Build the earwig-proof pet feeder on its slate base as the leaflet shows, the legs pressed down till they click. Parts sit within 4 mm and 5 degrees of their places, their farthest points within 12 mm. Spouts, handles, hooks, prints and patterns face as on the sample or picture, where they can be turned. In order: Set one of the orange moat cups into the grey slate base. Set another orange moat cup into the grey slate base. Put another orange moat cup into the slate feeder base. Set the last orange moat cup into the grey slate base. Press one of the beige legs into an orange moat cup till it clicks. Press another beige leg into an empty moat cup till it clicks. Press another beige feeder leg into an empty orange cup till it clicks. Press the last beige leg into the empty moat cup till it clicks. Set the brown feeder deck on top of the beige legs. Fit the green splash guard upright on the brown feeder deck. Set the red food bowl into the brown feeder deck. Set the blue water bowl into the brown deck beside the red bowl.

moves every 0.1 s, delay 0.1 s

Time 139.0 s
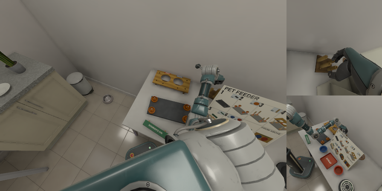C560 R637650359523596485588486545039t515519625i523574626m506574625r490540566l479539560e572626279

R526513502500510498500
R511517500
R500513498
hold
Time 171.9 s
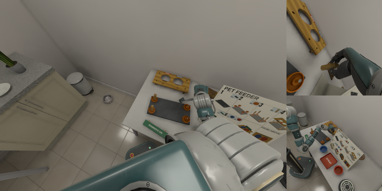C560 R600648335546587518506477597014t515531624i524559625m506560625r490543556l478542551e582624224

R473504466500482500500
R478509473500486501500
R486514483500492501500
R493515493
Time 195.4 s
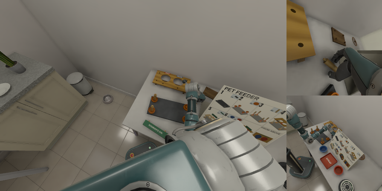C560 R610678338507597477595500531038t515520625i524573625m507573626r490540566l479539560e566633260

R496500507485501495500e501492531
R496500507485501495500
R497500508485501496500
R497501507484500496500
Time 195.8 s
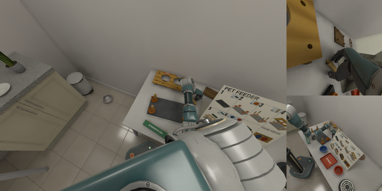C560 R609678341514589457595500530038t515520625i523573625m507573626r490540566l479539560e567630272

R497501507484500495500
R497501505488500496500i501501500
hold
hold
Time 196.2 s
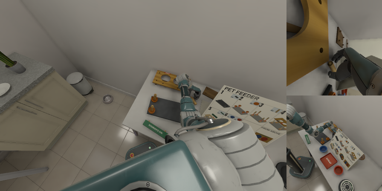C560 R608678344519577439596500529038t515520625i523573625m507573626r490540566l479539560e565626284

R499500498500500500500i501501500
hold
hold
Rt500504500i500498501m500496500
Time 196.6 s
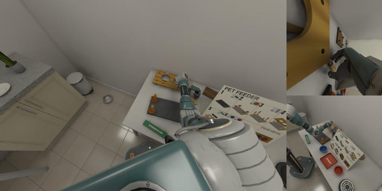C560 R608678344519576438596500529038t515520625i524573625m507573626r490540566l479539560e565626285

R498501498500501501500t500506500i500496501m500494500
Rt500506500i500495500
Rt500506500i500493500m500494500
Rt500505499i500492499m500494499
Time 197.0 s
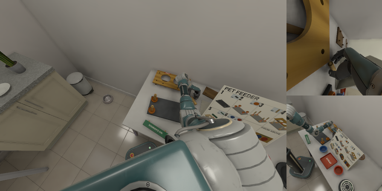C560 R608678344518576438596500528029t515525625i523571626m507568626r490540566l479539560e565626285

Rt500505500m500494500
Rt500505500i501493500m500494500
Rm500495500
Rt500500499i501495500m500499500
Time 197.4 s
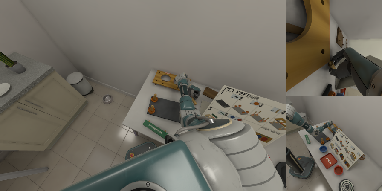C560 R608678344518576438596500528017t515530625i523564626m507561626r490540566l479539560e565626285

Rt500500499i500492499
Rt500507498i500495498m499496498
Rt501514497i499495498m499494498r500500497l500501498
Rt502519495i499494498m499492497l501500497
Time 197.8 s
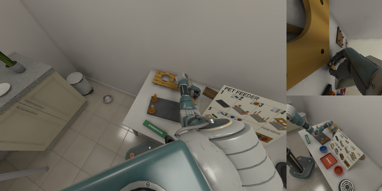C560 R608678344518576438596500528015t515530624i524561626m506559625r490540566l479539560e565626285

Rt502518495i499493498r500500497l501501497
R498501498500499500500i499492498r500500497l501501497
Ri499491497m500491496r500500497
Rl500500498
